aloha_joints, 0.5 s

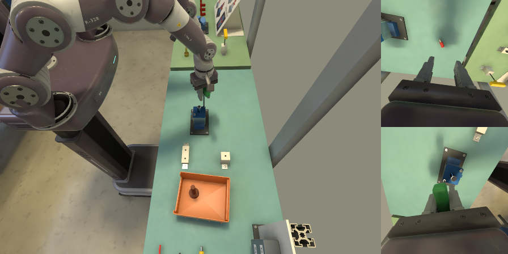R joints -28 51 24 68 0 37 -86, 483 38 1020, 0 0 -100, -91 -42 0, 24. L joints 10 28 36 94 0 11 -11, 463 258 1048, 19 3 -98, 1 100 3, 50. Torso joints 907. Base. Camera 479 -482 1602, -7 53 -85, 100 4 -6
[0.169, 0.492, 0.627, 1.646, 0.005, 0.185, -0.188, 0.53, -0.492, 0.885, 0.421, 1.181, -0.002, 0.653, -1.506, 0.25, 0.907, 0.000, 0.000, 0.000]

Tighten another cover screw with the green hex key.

[0.169, 0.492, 0.627, 1.646, 0.005, 0.186, -0.187, 0.53, -0.491, 0.891, 0.423, 1.174, -0.004, 0.655, -0.401, 0.00, 0.906, 0.000, 0.000, 0.000]
